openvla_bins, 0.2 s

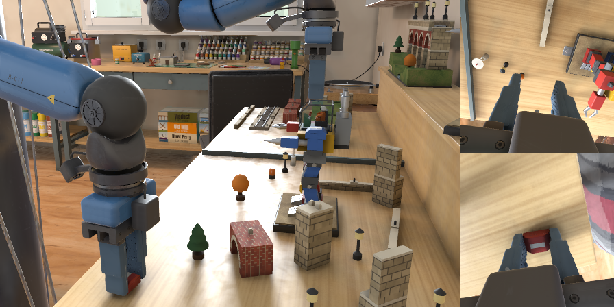R -136 160 590, 0 96 29, -37 27 -89, 32. L 172 -125 895, 1 96 28, -21 28 -94, 40. Base. Camera 1138, 0 -96 -29

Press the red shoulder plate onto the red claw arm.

128 128 128 128 128 128 0 123 144 173 128 128 129 109 128 128 128
